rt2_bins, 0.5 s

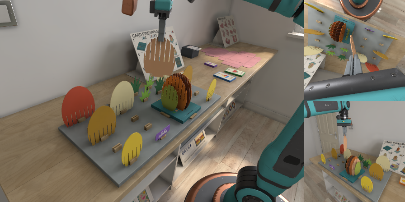R 471 244 357, 0 0 -100, -77 63 1, 1. Camera -91 628 520, 71 -46 -53, -51 -86 6

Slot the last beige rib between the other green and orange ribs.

0 126 80 134 128 127 57 254
